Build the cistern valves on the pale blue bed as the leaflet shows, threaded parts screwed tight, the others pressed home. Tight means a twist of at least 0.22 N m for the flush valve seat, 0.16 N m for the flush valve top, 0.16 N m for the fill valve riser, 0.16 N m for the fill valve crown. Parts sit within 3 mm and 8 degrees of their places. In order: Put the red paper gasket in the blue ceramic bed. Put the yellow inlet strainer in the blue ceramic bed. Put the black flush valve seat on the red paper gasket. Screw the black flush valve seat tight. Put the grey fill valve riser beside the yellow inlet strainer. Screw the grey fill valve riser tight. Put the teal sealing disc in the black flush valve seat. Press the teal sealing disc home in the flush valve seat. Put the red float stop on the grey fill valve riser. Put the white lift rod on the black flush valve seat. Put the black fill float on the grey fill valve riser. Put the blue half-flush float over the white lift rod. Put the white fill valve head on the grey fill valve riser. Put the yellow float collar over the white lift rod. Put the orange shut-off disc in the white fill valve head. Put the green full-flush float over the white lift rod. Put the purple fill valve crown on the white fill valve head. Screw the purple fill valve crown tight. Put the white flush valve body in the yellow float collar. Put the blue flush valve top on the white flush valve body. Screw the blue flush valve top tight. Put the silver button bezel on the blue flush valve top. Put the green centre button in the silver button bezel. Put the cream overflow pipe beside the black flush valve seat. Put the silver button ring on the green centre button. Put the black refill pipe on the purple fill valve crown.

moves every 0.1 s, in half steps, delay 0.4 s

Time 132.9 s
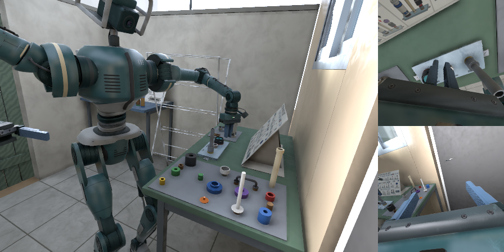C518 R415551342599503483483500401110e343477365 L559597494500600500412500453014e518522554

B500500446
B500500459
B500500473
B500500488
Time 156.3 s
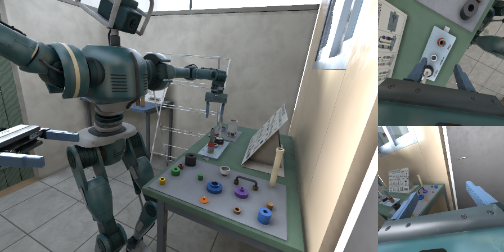C518 R438551344600503502502500400110e363477352 L535572494497599485402500522067e501519571

L455564423507518497500
L453570425507516497500
L456568425507516497500
L463558435507516497500
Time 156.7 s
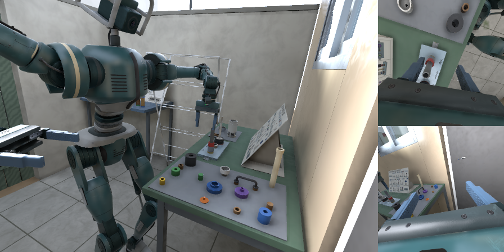C518 R438551344600503502502500400110e363477352 L524581475497600493407500537074e518516556

L470544449505512497500
L483524472500506498500
L496508491
L500500500
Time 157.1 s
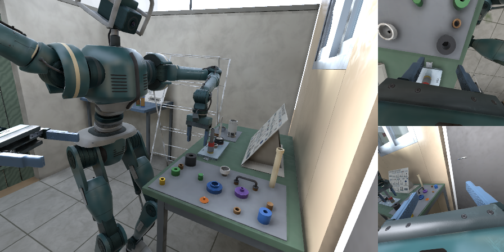C518 R438551344600503502502500400110e363477352 L515595460499600499412500548074e533518533

hold
L498502500
L496514501
L491528504e502506492
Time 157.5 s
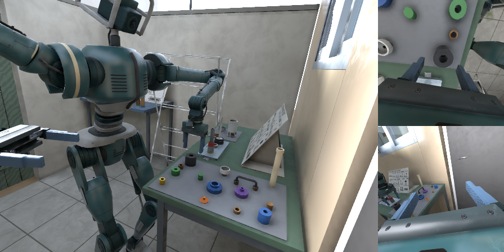C518 R438551344600503502502500400110e363477352 L512600455500600500414500551074e536521522

L491542502
L496548501
L498542500
L500530500500500500460
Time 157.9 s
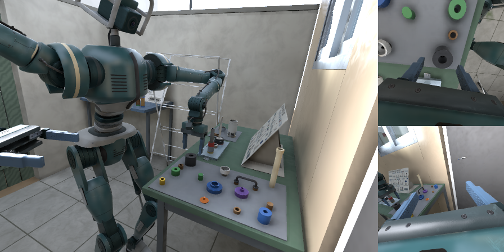C518 R438551344600503502502500400110e363477352 L511601455500600500414500551074e536522521

L500516500500500500460
L502508500500500500460
L500502500500500500460
L500500500500500500460
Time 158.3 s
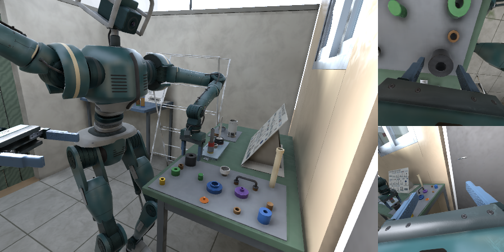C518 R438551344600503502502500400110e363477352 L510610455500600500414500552074e537525519

L500500500500500500490
L500500500500500500490
L500500500500500500490
hold
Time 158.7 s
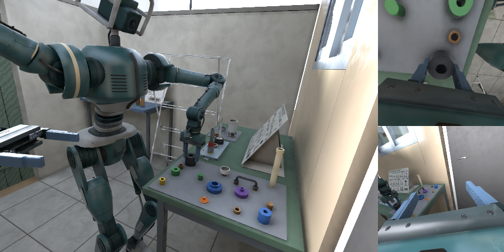C518 R438551344600503502502500400110e363477352 L510612455500600500414500552052e537527519

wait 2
L503478505
L508454512
L521430527
L534418542
L542412552
L543412556
L543414556
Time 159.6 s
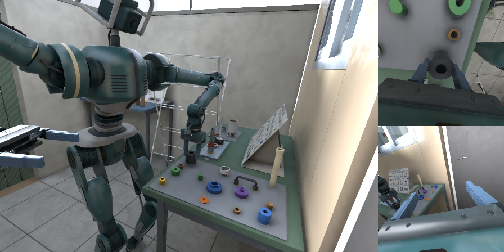C518 R438551344600503502502500400110e363477352 L511607456500600500414500552052e536524521

L545414557
L550424562502500498500
L553440566
L550468562
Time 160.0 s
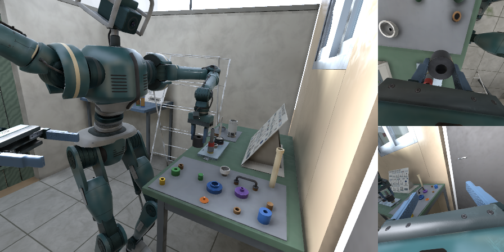C518 R438551344600503502502500400110e363477352 L519589466500600499414500551052e530516538

L542490552
L526504530
L510506510
hold
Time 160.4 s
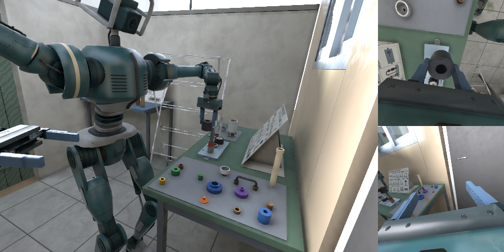C518 R438551344600503502502500400110e363477352 L529574479500600500414500551052e521514553

hold
L500502500
hold
hold
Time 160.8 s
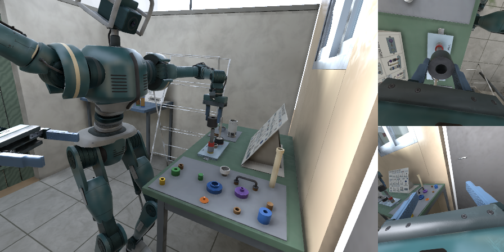C518 R438551344600503502502500400110e363477352 L535573486500600500414499551052e516515558

hold
L507506497
L511510494
L509510496
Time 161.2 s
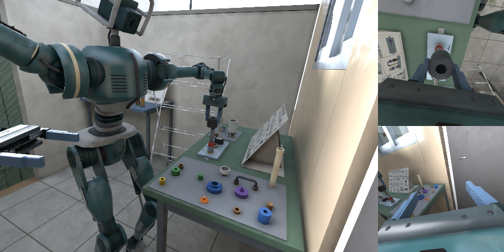C518 R438551344600503502502500400110e363477352 L535573486500600500414500551052e516516558

L502506498
L500508500
L500510500
L500510500
L500508500
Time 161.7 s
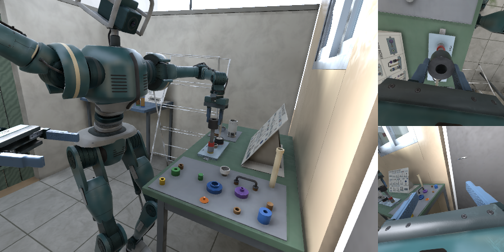C518 R438551344600503502502500400110e363477352 L536575485500600501414499551052e517516557

L500506500
hold
hold
hold
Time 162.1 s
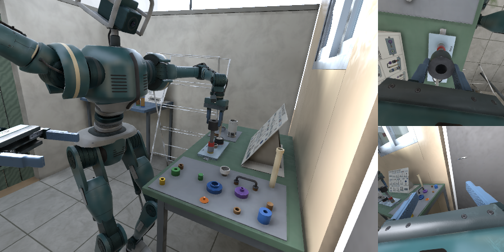C518 R438551344600503502502500400110e363477352 L536577485500600501414500551052e517516557

L500518500
L500538500e500500498
L498556500498500500500e503502496
L500560500
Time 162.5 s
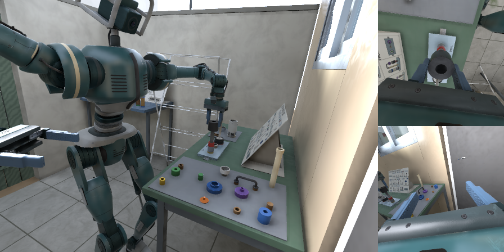C518 R438551344600503502502500400110e363477352 L536578485500600501414500551052e517516557

L500556500
L500546500
L500532500
L500520500
